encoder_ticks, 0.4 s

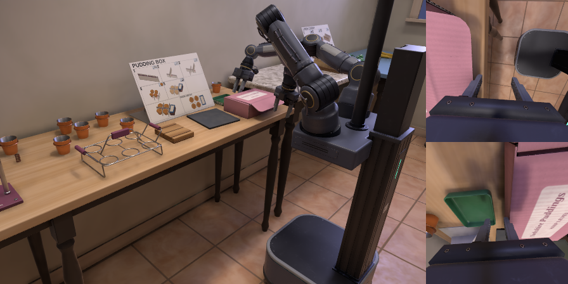R joints 7 72 44 51 -38 66 -65, 640 -3 75, 0 46 -89, -100 -1 0, 30. L joints -15 48 28 121 -71 46 10, 345 -4 38, 16 0 -99, -99 -1 -16, 65. Torso joints 555. Base. Camera -488 1312 598, 63 -64 -44, -70 -71 3
2125,2870,2546,2633,1616,2801,1314,30,1873,2599,2368,3426,1241,2569,2157,65,555,0,0,2048

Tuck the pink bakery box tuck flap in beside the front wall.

2125,2871,2546,2633,1615,2802,1313,30,1916,2583,2395,3358,1313,2609,2032,65,555,0,0,2048
